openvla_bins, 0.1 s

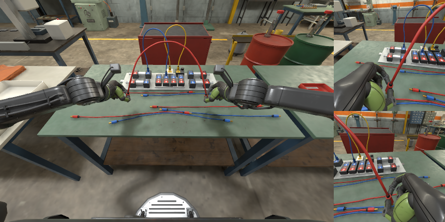R 172 -60 553, -48 36 80, 47 -66 58, 3, tips 19 34 107, 21 58 108, 7 46 62, -10 43 55, -22 42 50. L -170 -64 552, 48 35 80, 47 67 -57, 3, tips 18 -33 107, 20 -58 108, 7 -45 62, -10 -43 55, -22 -43 50. Base. Head 0 49. Camera 527, 0 -66 -75

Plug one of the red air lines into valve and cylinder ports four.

128 128 128 128 128 128 0 128 128 128 128 128 128 128 128 128 128 128 128 128 128 128 128 128 128 128 128 128 0 128 128 128 128 128 128 128 128 128 128 128 128 128 128 128 128 128 128 128 128
